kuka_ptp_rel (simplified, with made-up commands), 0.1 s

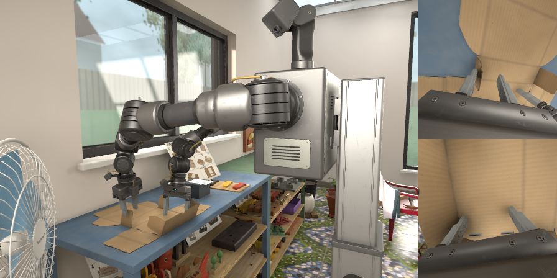R joints 87 1 -128 69 -43 15 -113, 566 -33 16, -2 20 -98, 99 13 0, 90. L joints 86 7 -115 51 -54 15 -41, 676 117 65, 12 -19 -97, -3 -98 19, 45. Torso joints 776. Base. Camera -152 871 447, 52 -85 -10, -86 -52 -1

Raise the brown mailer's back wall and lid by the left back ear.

R: PTP_REL {A1 0.08, A2 -0.02, A3 0.03, A4 0.09, A5 -0.07, A6 -0.02, A7 0.08}
R: GRIP(90.4)
L: PTP_REL {A1 0.38, A2 -1.57, A3 -2.69, A4 -0.38, A5 -0.44, A6 -0.65, A7 1.70}
L: GRIP(24.9)
